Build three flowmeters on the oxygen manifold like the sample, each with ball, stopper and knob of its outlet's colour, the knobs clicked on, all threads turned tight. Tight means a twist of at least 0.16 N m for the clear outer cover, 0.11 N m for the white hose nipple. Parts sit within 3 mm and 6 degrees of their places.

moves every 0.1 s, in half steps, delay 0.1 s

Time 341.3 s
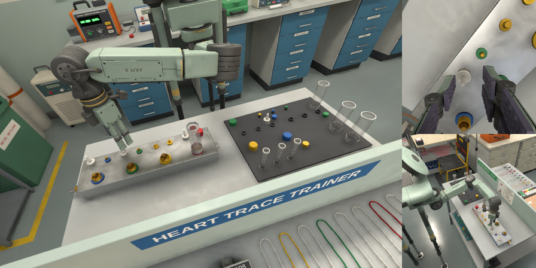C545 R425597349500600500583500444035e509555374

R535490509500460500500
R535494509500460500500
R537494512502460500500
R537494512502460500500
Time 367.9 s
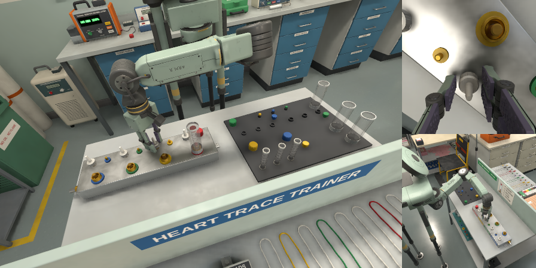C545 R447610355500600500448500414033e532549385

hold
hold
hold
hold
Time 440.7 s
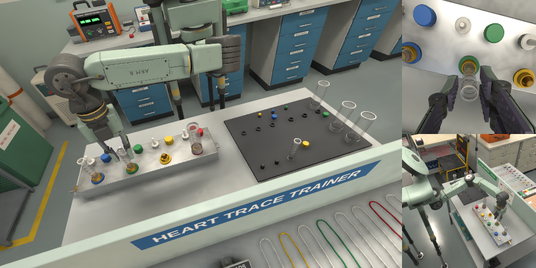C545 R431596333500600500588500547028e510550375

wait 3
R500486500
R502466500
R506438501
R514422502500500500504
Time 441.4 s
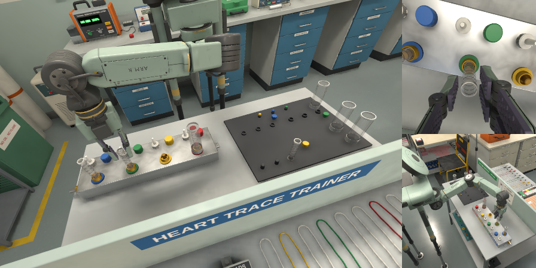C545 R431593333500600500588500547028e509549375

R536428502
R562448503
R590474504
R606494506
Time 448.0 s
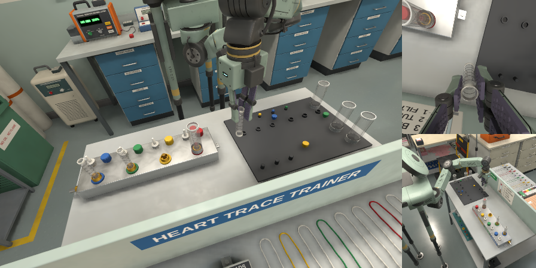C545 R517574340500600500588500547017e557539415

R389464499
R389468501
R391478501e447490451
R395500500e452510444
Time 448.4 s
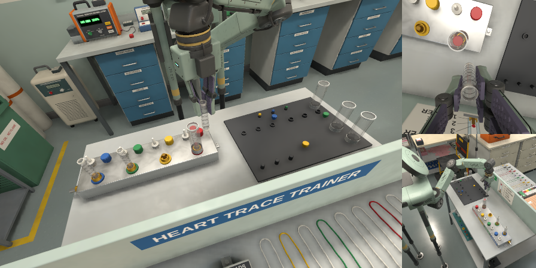C545 R491565340500600500588500548017e546532406

R405526500e459518449
R415554499
R423574500
R433582500
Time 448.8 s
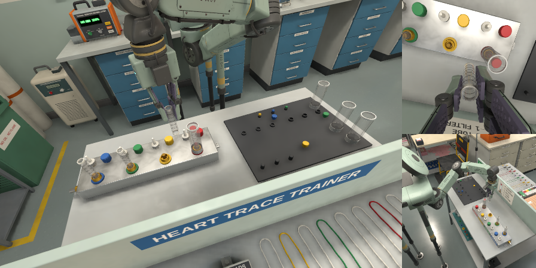C545 R470570340501600500588499547017e537535396

R443580501
R462560500
R478538501
R492520501
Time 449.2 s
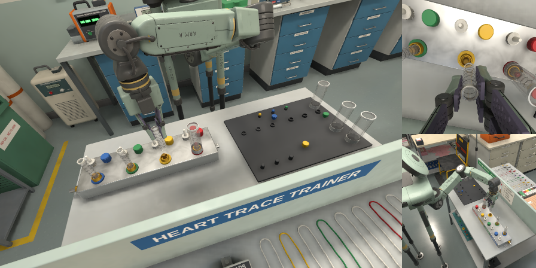C545 R458585341500600500588500547017e533540389

hold
hold
hold
R500512498
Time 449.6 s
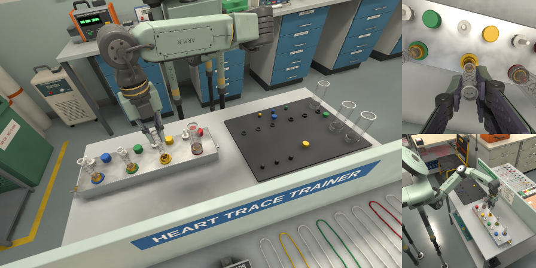C545 R457588341500600500588500547017e533541389

R500524498500502500500
R500526500500516500500
R500520500500530500500
R500514500500536500500
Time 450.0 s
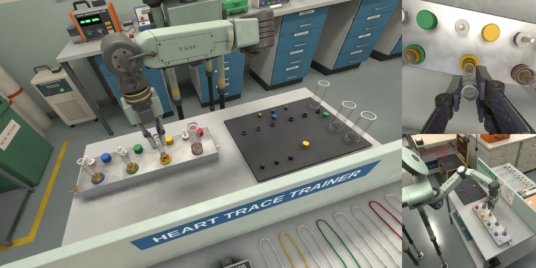C545 R457592341500600500591500540017e533543388

R500510500500538500500
R500506500500538500500
R500504500500538500500
R500504500500538500500
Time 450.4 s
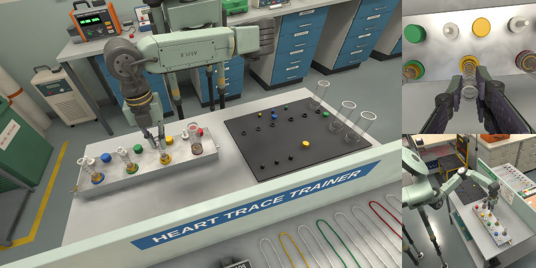C545 R457594340500600500599500514017e534547387

R500506500500538500500
R500508500500538500500
R500508500500534500500
R500506500500522500500
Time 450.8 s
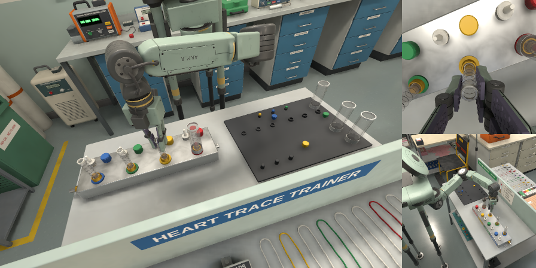C545 R457596340500600500599500487017e534550386

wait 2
R500502500500500500500
hold
R500502500500500500511
hold
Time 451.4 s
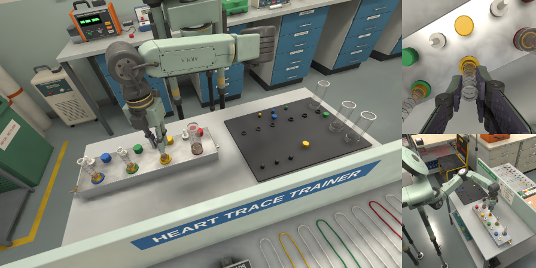C545 R457596340500600500598500480017e534551385

hold
hold
hold
hold
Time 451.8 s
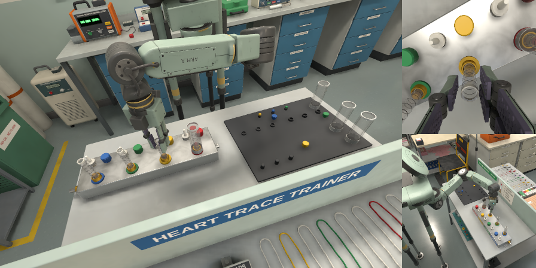C545 R457596340500600500598500480028e534551385

hold
hold
hold
hold
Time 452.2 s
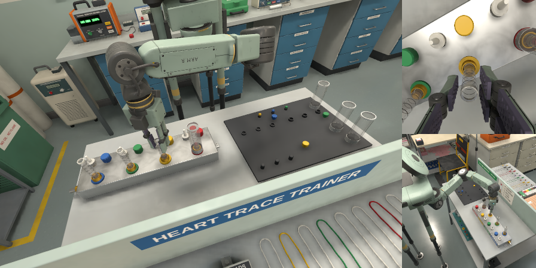C545 R457596340500600500598500480028e534551385

hold
R500486500
R502468500
R506442503
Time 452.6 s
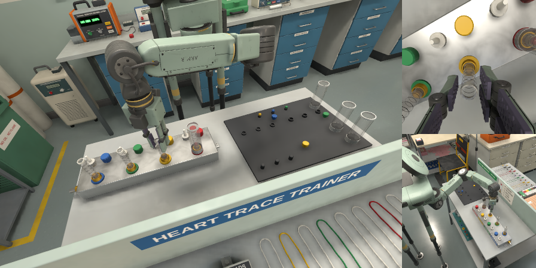C545 R457595340500600500598500480028e534551385

R511426508
R530430517500498500500
R548448528500494500497
R573472539500492500500e559484552
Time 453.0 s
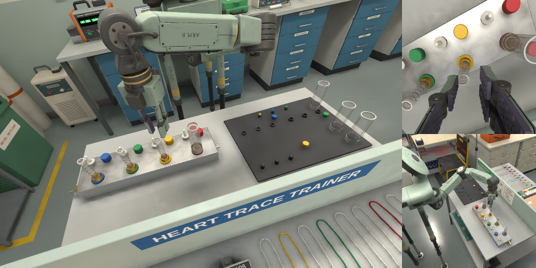C545 R462581343500600500598500481028e535545388

R587492550500492498500
R595504555500490498500
R597510553502490500500
R597516553502490500500
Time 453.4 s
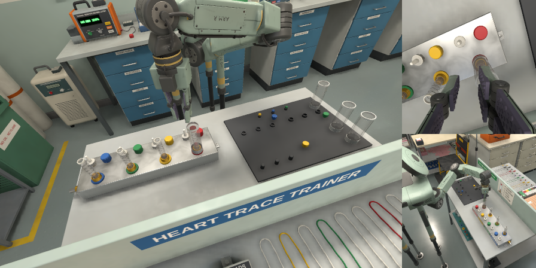C545 R477579352500600499599500487025e549544401

R597522553502490500500e570522586
R593526553502490500500e560500600
R593530553502490498500e555500605
R593534553500490498500e549514603
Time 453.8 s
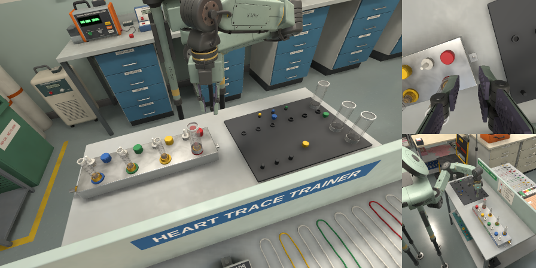C545 R500584364500600500600500495025e564547419

R591534552500492500500e540508611
R593534553502492500500e531508612
R591532552502490498500
R593534551502490498500e523534599
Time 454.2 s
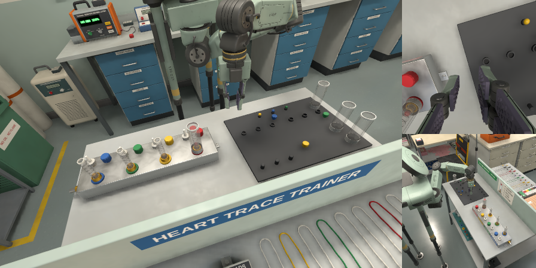C545 R519591375500600500600500501025e573549442

R593534551500490500500e509512611
R593534553500490500500e501510609
R593532553500490498500e499522599
R593534553502492498500e497534587
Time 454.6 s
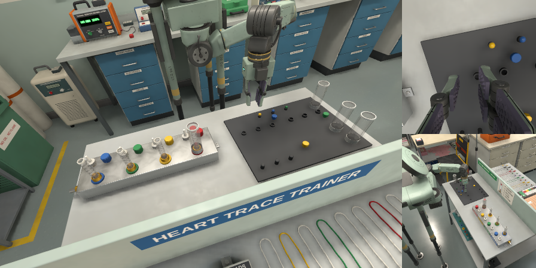C545 R539598386499600499600501509025e576554465

R589534550500492498500
R580536545500492498500
R565536536500492500500
R543534525
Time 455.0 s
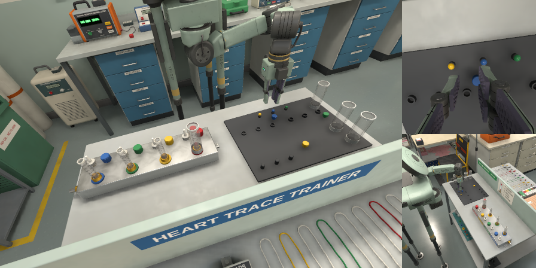C545 R556606396500600500599500514025e574562482

R524526514
hold
R502504500
hold
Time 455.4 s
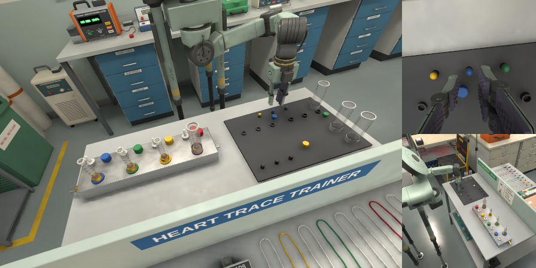C545 R561610399499600500599501516025e574566487

hold
R498518498
R498538498
R498544498
R500538500
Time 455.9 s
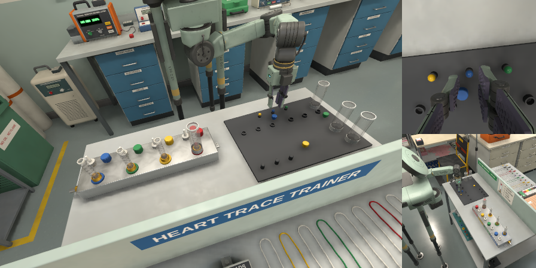C545 R561613399500600500599500516025e574568487

R500526502
R500516500
R500508500
hold
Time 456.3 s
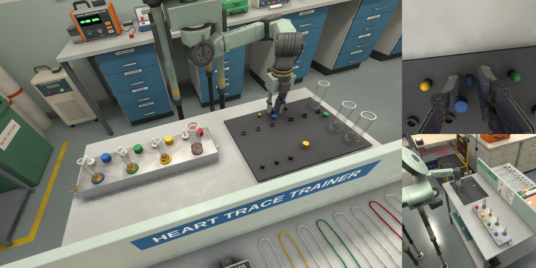C545 R561620399500600500599500516025e574571488

hold
R500498500500498498483
hold
R500500500500500500500
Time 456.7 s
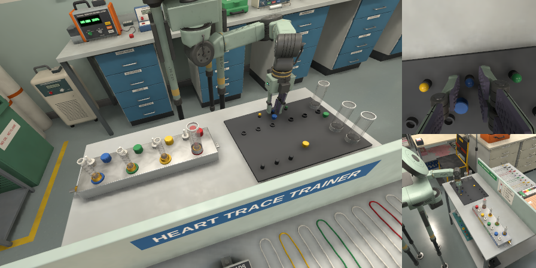C545 R561620399500600500599500516025e574571488

hold
hold
hold
hold
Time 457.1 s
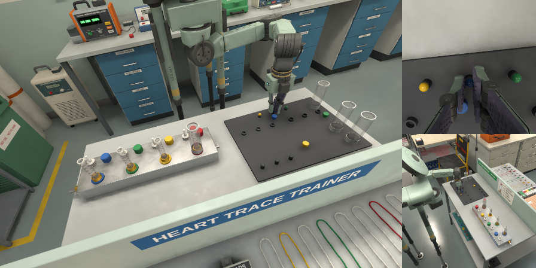C545 R561620399500600500599500516010e574571488

hold
R498488500
R492474497
R477458490
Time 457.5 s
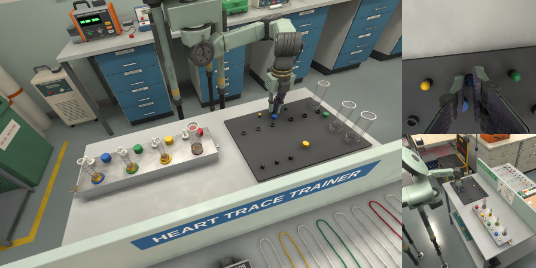C545 R561619399500600500599500516010e574571487

R459450479
R434450470
R419456461
R407460457
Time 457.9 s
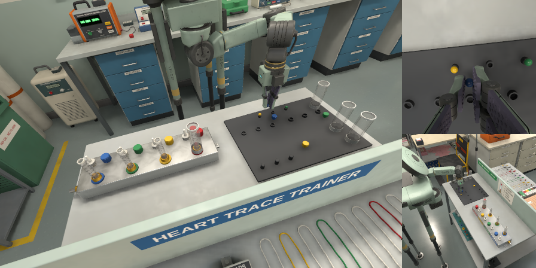C545 R550609394500600500599500516010e575565481

R405462457e502450419
R405462457
R406462455
R408462455
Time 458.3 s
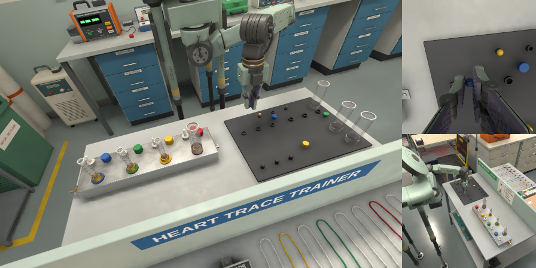C545 R531600385501600500599499516010e576554464

R408462455
R407462457e471450413
R404462455e463448411
R406462455e463472401
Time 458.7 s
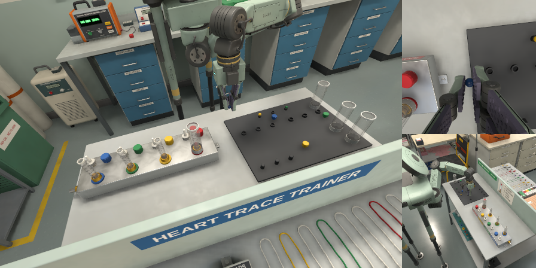C545 R511592376501600500599499516010e572545445

R408462455e463492397
R408462455
R406462455e446486403
R407468457e444498404
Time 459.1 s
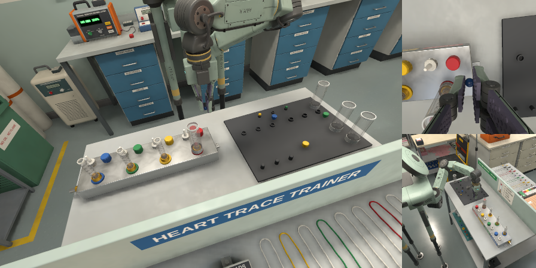C545 R491584366501600500599499516010e562539424

R404476455
R404486455
R400492454e425508412
R400500454e422518413
